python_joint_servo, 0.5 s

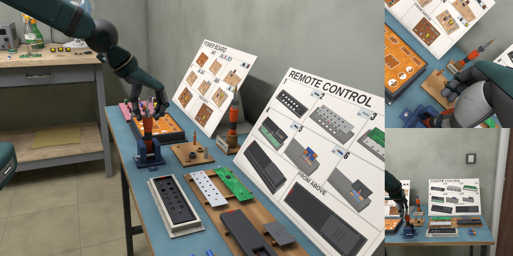R joints -22 4 116 25 0, 510 201 133, -3 -2 -100, 92 38 -4, 30, tips 13 23 124, 23 68 125, 6 68 125. Torso joints 492. Base. Camera 615 -568 431, 2 92 -40, 100 -1 2
arm.servo_j([-0.389, 0.069, 2.030, 0.433, -0.004])
arm.gripper.move(0.030)
arm.move_thumb(0.013, 0.023, 0.124)
arm.move_index(0.023, 0.068, 0.125)
arm.move_middle(0.006, 0.068, 0.125)
torso.move(0.492)
base.move(0.000, 0.000, 0.000)

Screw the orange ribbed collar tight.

arm.servo_j([-0.312, 0.081, 2.021, 0.426, 0.000])
arm.gripper.move(0.026)
arm.move_thumb(0.015, 0.026, 0.124)
arm.move_index(0.024, 0.068, 0.126)
arm.move_middle(0.006, 0.067, 0.125)
base.move(0.000, 0.000, 0.001)
